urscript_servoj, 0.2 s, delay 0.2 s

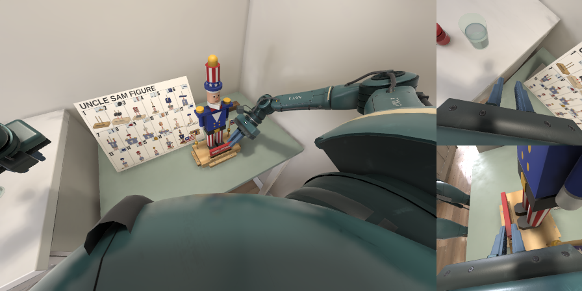R joints 73 69 -104 89 -42 52 -98, 423 -278 86, 2 71 -70, 100 -1 1, 11. L joints 102 55 -98 124 -117 95 102, 467 265 283, 46 32 -83, 56 -83 -1, 25. Torso joints 393. Base. Head -29 52. Camera 96 -36 574, 54 -30 -78, -48 -88 0
servoj([1.2750, 1.1972, -1.8232, 1.5603, -0.7344, 0.9111, -1.7162]) # right
rq_move(230) # right
servoj([1.7774, 0.9513, -1.7140, 2.1607, -2.0414, 1.6664, 1.7741]) # left
rq_move(198) # left
set_torso([0.393])
set_base([0.000, 0.000, 0.0000])
set_head([-0.5001, 0.9014])

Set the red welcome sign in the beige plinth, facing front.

servoj([1.2441, 1.2122, -1.8056, 1.5715, -0.7126, 0.8802, -1.7733]) # right
rq_move(255) # right
set_base([0.000, 0.000, 0.0002])
